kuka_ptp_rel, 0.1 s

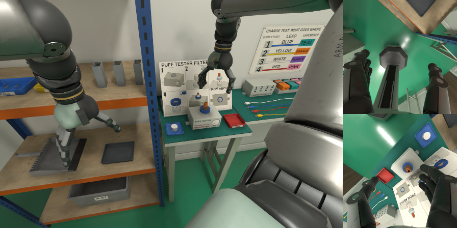R joints -6 134 -7 91 -73 44 81, 413 -587 251, 0 0 -100, 96 29 0, 93, tips 0 -59 145, 23 52 146, 0 52 146, -23 52 146. L joints 133 -5 -110 85 -71 44 -90, 477 -90 237, 0 0 -100, 0 -100 0, 126, tips 0 76 145, 23 -74 147, 0 -74 147, -23 -74 147. Torso joints 630. Base. Camera 117 -61 568, 57 -52 -63, -68 -73 0

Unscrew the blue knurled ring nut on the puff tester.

R: PTP_REL {A1 -1.76, A2 -1.14, A3 0.49, A4 -1.09, A5 1.22, A6 -0.77, A7 11.99}
R: GRIP(77.9)
R: SET_thumb({thumb_x 0.0, thumb_y 2.6, thumb_z -1.4})
R: SET_index({index_x 0.0, index_y -2.6, index_z -0.5})
R: SET_middle({middle_x 0.0, middle_y -2.6, middle_z -0.5})
R: SET_ring({ring_x 0.0, ring_y -2.6, ring_z -0.5})
